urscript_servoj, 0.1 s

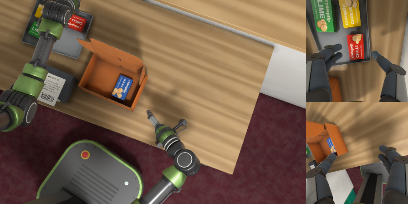R joints 11 -11 104 66 -84 82, 456 -131 914, 29 38 -88, -12 -90 -42, 104, tips 0 -61 145, 12 60 147, -12 60 147. L joints 17 17 73 0 -49 162, 621 411 876, -1 21 -98, 100 4 0, 72, tips 0 45 145, 12 -44 146, -12 -44 146. Torso joints 735. Base. Camera 326 -180 2309, 13 8 -99, 56 -83 0
servoj([0.1900, -0.1951, 1.8181, 1.1459, -1.4666, 1.4381]) # right
rq_move(45) # right
set_thumb([0.000, -0.061, 0.145]) # right
set_index([0.012, 0.060, 0.147]) # right
set_middle([-0.012, 0.060, 0.147]) # right
servoj([0.2882, 0.3036, 1.2738, -0.0039, -0.8485, 2.8199]) # left
rq_move(110) # left
set_thumb([0.000, 0.045, 0.145]) # left
set_index([0.012, -0.044, 0.146]) # left
set_middle([-0.012, -0.044, 0.146]) # left
set_torso([0.735])
set_base([0.000, 0.000, 0.0000])

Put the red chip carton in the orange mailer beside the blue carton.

rq_move(43) # right
set_index([0.012, 0.059, 0.147]) # right
set_middle([-0.012, 0.059, 0.146]) # right
servoj([0.2881, 0.3092, 1.2172, -0.0031, -0.7974, 2.8189]) # left
set_index([0.012, -0.044, 0.147]) # left
set_base([0.000, 0.000, 0.0002])
